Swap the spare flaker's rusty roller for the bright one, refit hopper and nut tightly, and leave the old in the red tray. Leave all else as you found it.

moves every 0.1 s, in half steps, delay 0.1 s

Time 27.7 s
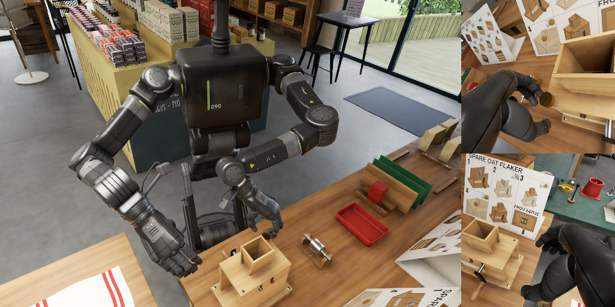C538 R480654354539589524554500416070t514504624i521589625m504589625r488590622l473591609e403642419 L531680388503600499405503530034t515476624i524424626m506432624r490460566l478461559e571615433

L515500471i499510499m500498501e499496498
L508500493501500502500i500503500
L505496502i500499500m500499500
Li501497500
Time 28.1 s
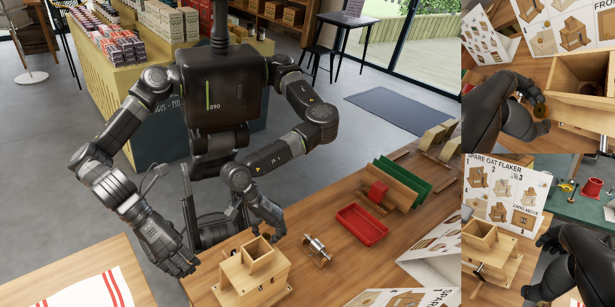C538 R479654353539589524554500416070t514504624i521589625m504589625r488590622l473591609e403642419 L532680383500600500405500530030t515476624i523433625m506430625r490460566l478461559e572614433

Lt500497500i500502500m500503500
Lt500495500i500504500m500505500
Lm500505500
Lt500495500i500504500m500505500
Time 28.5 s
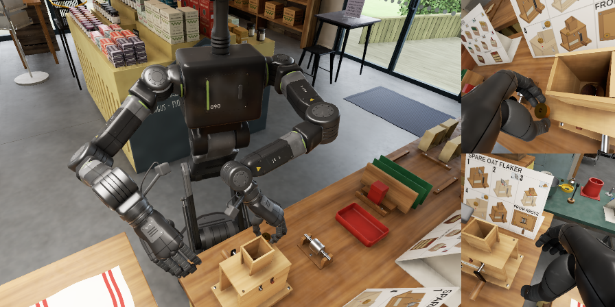C538 R479654353539589524554500416070t514504624i521589625m504589625r488590622l473591609e403642419 L533680383500600500405500530025t515473624i524434625m506434625r490460566l478461559e572613433

Lt500501500i500499500m500505500
Lt500496499i500501500m500501499
Lt501491498i499503499m500503498r500499498l501500499
Lt501488497i499505499r500500497l501499497
L501498502500506500500t500493498i500502499m500502499
L503498501498534501500i500503499r500500497
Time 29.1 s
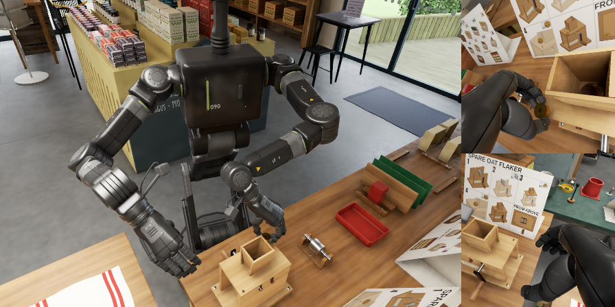C538 R479654353539589524554500416070t514504624i521589625m504589625r488590622l473591609e403642419 L532680383500600500405500530021t515472624i523436625m506436625r490460564l479460557e572613433

L503498501498564501500t501493498m500503499r500500497l500500498
L503496503498584501500l500500498e562476521
Re504502501 L503496503500580500500t500491498m500504499r500500497l500500498
L503496503500526500500t499490498i499503500l500499498
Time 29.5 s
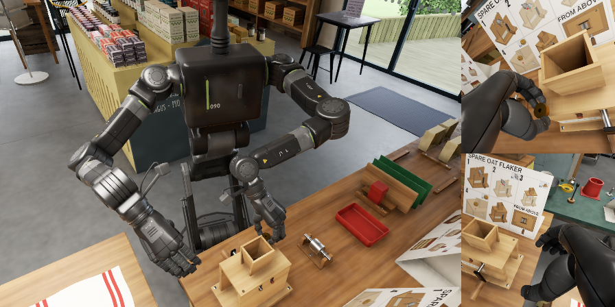C538 R479654353539589524554499416070t514504624i521589625m504589625r488590622l473591609e403642419 L532680383500600500431500572021t517472624i524436625m506436625r490460560l479460554e583609436

L503498501500466500500i499504499r500499497l500499498e473508488
L501496502500430500500t498489497l500499498
L503496501500422500500r500499498l500499498
L503496503500422500500t501489497m500504498
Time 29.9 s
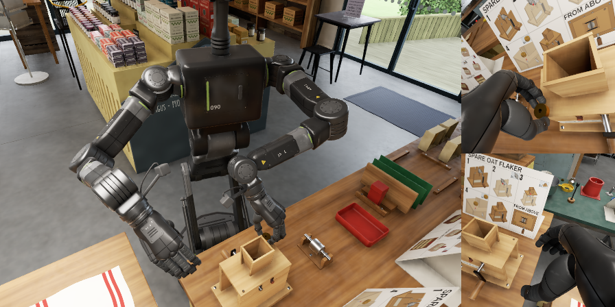C538 R479654353539589525554500416070t514504624i521589625m504589625r488590622l473591609e404643419 L532680383500600500414500551020t515471624i523437625m506436625r490459558l478459552e578611435

L503496503500426500500r500499499e445520489
L501494504500452500500
L501488504500480500500
L501484504r499499499
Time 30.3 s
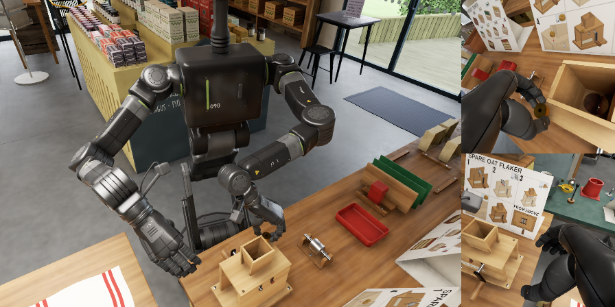C538 R479654353539589524554500416070t514504624i521589625m504589625r488590622l473591609e404642419 L533679382500600500401500512020t515471624i523436625m506436625r490458557l478458551e569615433

L501476504
L501476504e502482499
L501484504500500500500e494480496
L501490502
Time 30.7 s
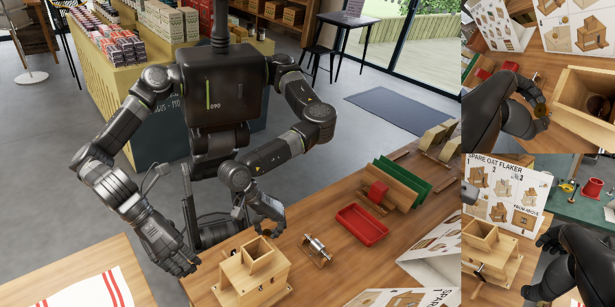C538 R479654353539589524554500416070t514504624i521589625m504589625r488590622l473591609e404642419 L533676383500600500401500511020t515471624i523436625m506436625r490458556l478458551e569613432

hold
hold
hold
Rt501501500i500499500r500498500l500499500 L507500514500504500500
Rt501505500i500497500m500499500 L515504531500510500500
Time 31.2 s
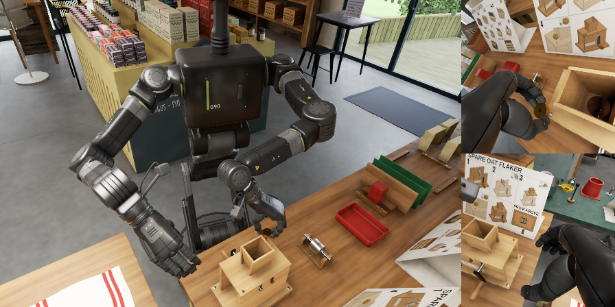C538 R479654353539589524554500416070t514504624i521589625m504589625r488590622l473591609e404643419 L533675383500600500401500511020t515471624i523436625m506436625r489458556l478458551e569611432

Rt500501500i500499500 L528508556500520500500
R506498504 L537514576500528500500
R515498506m500499500 L540522584500532500500
R528498507 L538536580500532500500e567504530
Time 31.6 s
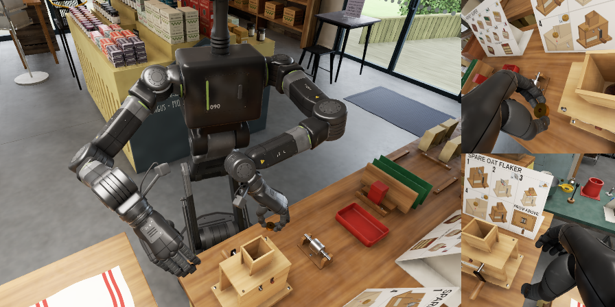C538 R480654353539589524554500416067t515506624i521587625m504588625r488588622l473586610e404643418 L538678394500600500403500526020t515471624i523436625m506436625r490458556l478458551e583612437

R543498508499500503500 L528558562500530500500e544516523
R556500510 L520580544502528499500e525532517
R563500512 L511596530502526499500e510544511
R566500513 L510602524501526497500e503548509
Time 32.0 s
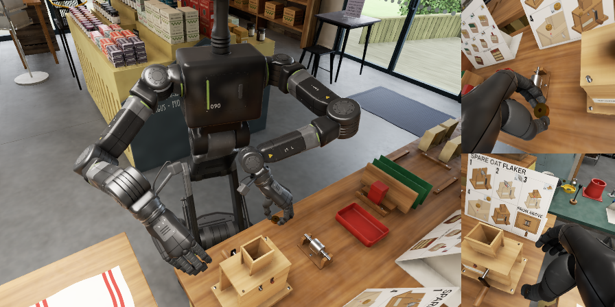C538 R487654354538589524554500416067t515506624i521588625m504588625r488588622l473586610e408643417 L543688404500600500410500543020t515471624i523436625m506436625r489458556l478458551e590614440

R567500515 L507598521499524498500e501550510
R567500515 L507588519500522500500e499544509
R567500515 L505570513498516501500e496536508
R566498513 L503550509t499491498r500499500e493528505
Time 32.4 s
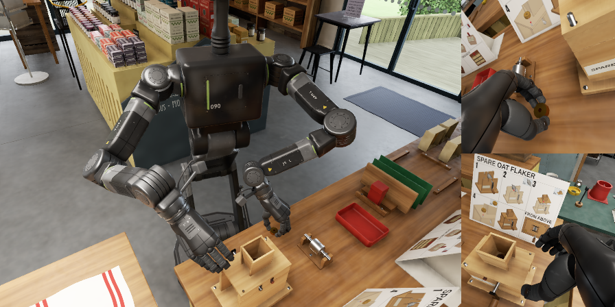C538 R502655357538589524554500416067t515506624i521588625m504588625r488588622l473586610e418645413 L545710409501600500419501559020t515471624i523436625m506436625r489458556l478458551e590626442

R564498514 L501534504
R559500511 L501526502500500500500
R546498510 L501516502
R530498508 L501510502
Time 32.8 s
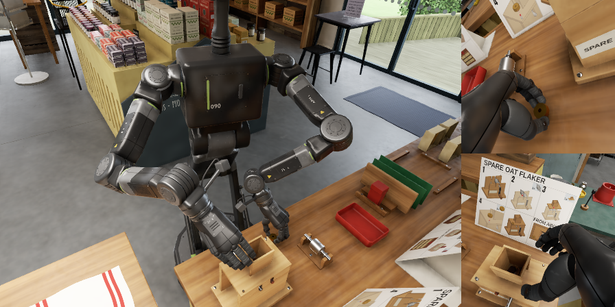C538 R513655358538589524554500416067t515506624i521588625m504588625r488588622l473586610e424645411 L545717409501600500421501561020t515471624i523436625m506436625r490457556l478458551e589629443

R515498506
hold
Lt501490497
hold
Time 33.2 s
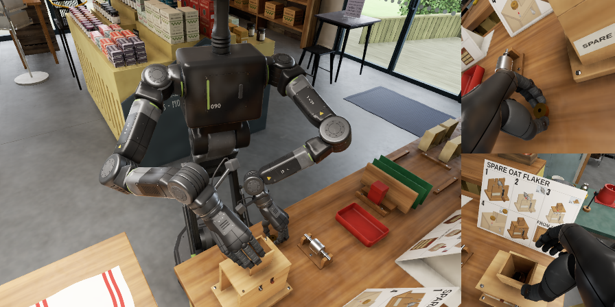C538 R517655359538589524554500416067t515506624i521588625m504588625r488588622l473586610e427645410 L545718409501600500421501561020t514471624i523436625m506436625r490457556l478458551e588630443

hold
R504506505 Lt501495499i500502499m500503499
R507516508 Lt500500501i500501500m500501500
R513530512 L501496502t500501500i500499500m500499500
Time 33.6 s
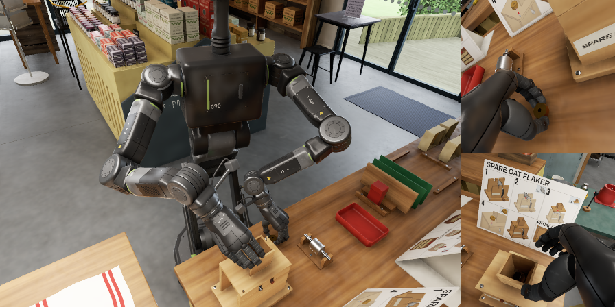C538 R517657359538589524554500416067t515506624i521588625m504588625r488588622l473586610e427646410 L545718409501600500421501561021t515472624i524436625m506435625r490457556l478458551e588630443

R517542513 L501492502t500502500i500498500m500498500
R520546514 L501478502500502500500i500497500m500497500
R520544514 L501464502498504501500t500503500i500497500m500497500
R518536515 L505452502496508501500t500508500i500491500m500492500r500502503l501502502e519464500
